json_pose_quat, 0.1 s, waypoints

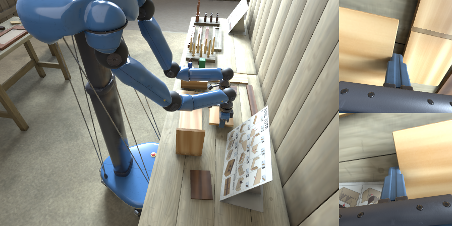R 544 43 53, 0 -3 -100, -2 100 -3, 0. L 539 244 56, 0 3 -100, -3 100 3, 0. Base. Camera 395 -862 993, -12 71 -69, 99 17 -1
{"right": {"position": [0.544, 0.043, 0.053], "rotation": [0.001, 0.010, -1.000, 0.015], "gripper": 0.000}, "left": {"position": [0.539, 0.244, 0.056], "rotation": [0.001, 0.017, -1.000, -0.016], "gripper": 0.000}, "base": [0.000, 0.000, 0.000]}

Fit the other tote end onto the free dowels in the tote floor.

{"right": {"position": [0.545, 0.051, 0.065], "rotation": [-0.002, 0.016, -1.000, -0.002], "gripper": 0.001}, "left": {"position": [0.539, 0.235, 0.066], "rotation": [-0.002, 0.014, -1.000, 0.001]}}
